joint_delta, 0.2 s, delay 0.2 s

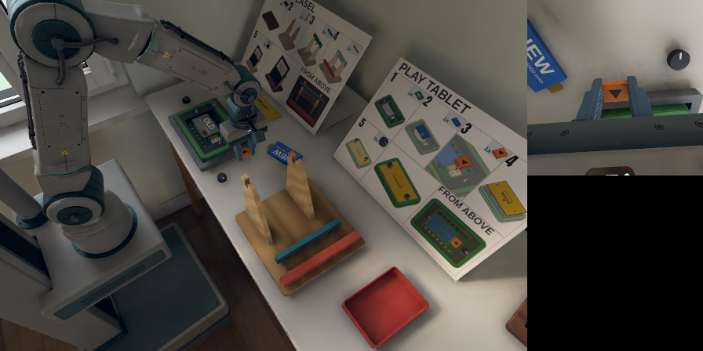R joints 16 15 8 120 -2 47 -93, 462 -62 800, -1 1 -100, -100 7 2, 29. Torso joints 333. Camera 173 -568 1473, 34 49 -80, 81 -58 -2

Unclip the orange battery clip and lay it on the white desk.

R499529495517488451504472
